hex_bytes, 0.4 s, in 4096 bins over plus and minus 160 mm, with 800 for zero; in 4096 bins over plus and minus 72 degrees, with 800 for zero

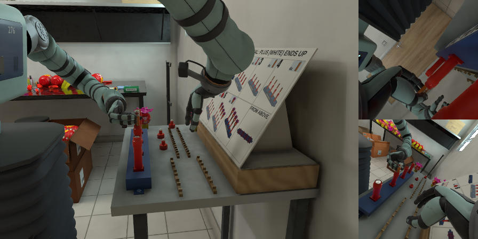R 29 175 570, -23 97 -3, -11 0 99, 30, tips 13 18 105, 18 60 105, 4 61 105. L -123 192 674, 88 1 -47, 47 2 88, 11, tips 13 -26 104, 18 -49 105, 3 -50 105. Base. Camera 1107, 0 28 96, 100 0 0

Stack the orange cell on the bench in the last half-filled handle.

8008008008008008009FB8008008008008008008008008008457F98048007FB81FDC781184C80E8047CC80E7FF7DA80A800800800
